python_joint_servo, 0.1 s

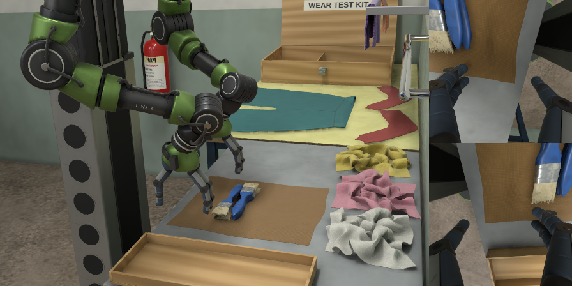R joints -27 -27 99 18 -108 27, 170 -141 851, 0 0 -100, 100 0 0, 106, tips 0 -63 146, 12 60 147, -12 61 147. L joints -36 -23 97 23 -106 36, 175 100 851, 0 0 -100, -100 1 0, 106, tips 0 62 146, 12 -61 147, -12 -61 147. Torso joints 824. Base. Camera 628 -1185 1405, -32 89 -34, 95 32 -5
right.servo_j([-0.463, -0.468, 1.730, 0.308, -1.889, 0.469])
right.gripper.move(0.106)
right.move_thumb(0.000, -0.063, 0.146)
right.move_index(0.012, 0.060, 0.147)
right.move_middle(-0.012, 0.061, 0.147)
left.servo_j([-0.634, -0.405, 1.692, 0.403, -1.857, 0.627])
left.gripper.move(0.106)
left.move_thumb(0.000, 0.062, 0.146)
left.move_index(0.012, -0.061, 0.147)
left.move_middle(-0.012, -0.061, 0.147)
torso.move(0.824)
base.move(0.000, 0.000, 0.000)

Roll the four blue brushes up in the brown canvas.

right.servo_j([-0.467, -0.468, 1.720, 0.310, -1.878, 0.469])
right.gripper.move(0.085)
right.move_thumb(0.000, -0.052, 0.146)
right.move_index(0.012, 0.048, 0.147)
right.move_middle(-0.012, 0.049, 0.147)
left.servo_j([-0.637, -0.406, 1.682, 0.404, -1.846, 0.626])
left.gripper.move(0.085)
left.move_thumb(0.000, 0.050, 0.146)
left.move_index(0.012, -0.050, 0.147)
left.move_middle(-0.012, -0.051, 0.147)
